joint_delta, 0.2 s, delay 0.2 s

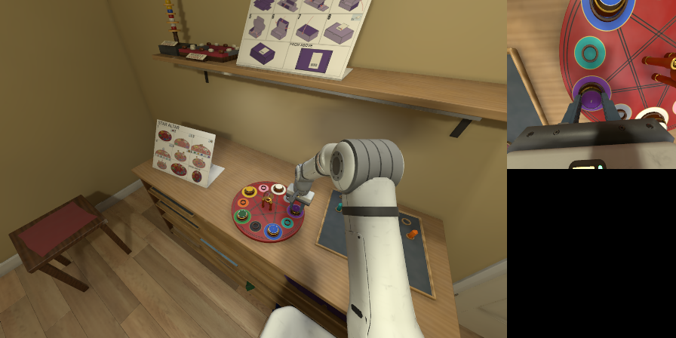R joints -33 45 95 0 39 33, 546 317 46, 1 1 -100, 0 100 1, 37. Torso joints 483. Base. Camera -6 197 743, 63 42 -65, 55 -83 0

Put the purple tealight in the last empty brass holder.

R500500500500500500513 B500500500
